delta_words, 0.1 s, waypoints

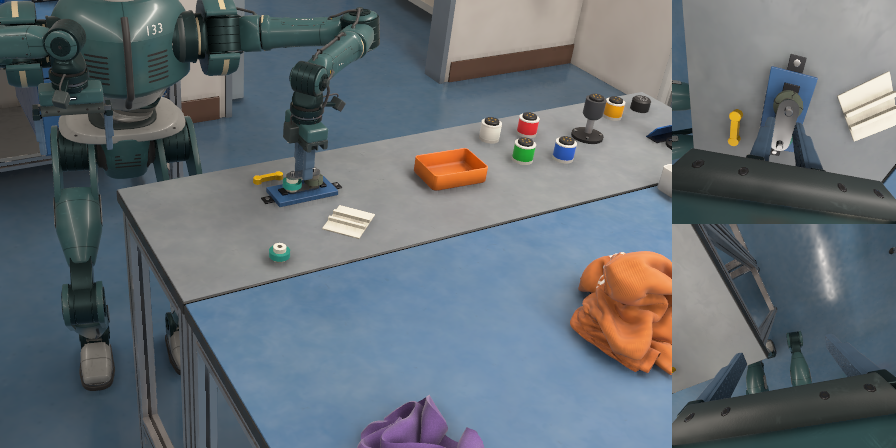R -439 791 1460, 0 100 0, -95 0 -30, 110. L -7 895 1603, 0 100 0, 47 0 -88, 26. Base. Camera 954, 4 54 84, 100 -7 0

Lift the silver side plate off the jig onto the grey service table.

R right 0 L right 1 up 22 away 6 cw 1 close 26 B500500500
